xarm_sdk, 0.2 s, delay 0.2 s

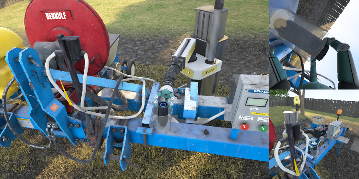R 640 427 136, 73 64 -26, 20 16 97, 110, tips 0 -112 126, 37 15 149, -34 15 149. Camera 1194 1147 925, -38 -72 -58, -85 52 -9
arm.set_servo_cartesian([640.1, 427.3, 136.4, 104.8, -0.4, 131.3])
arm.set_gripper_position(657)
arm.move_thumb(0.0, -111.6, 126.2)
arm.move_index(36.8, 15.0, 148.9)
arm.move_middle(-34.1, 15.3, 148.7)

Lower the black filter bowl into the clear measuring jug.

arm.set_servo_cartesian([640.1, 427.4, 136.1, 104.9, -0.3, 131.3])
arm.set_gripper_position(832)
arm.move_thumb(0.0, -111.6, 126.6)
arm.move_index(59.8, 28.0, 147.9)
arm.move_middle(-57.1, 28.3, 147.7)
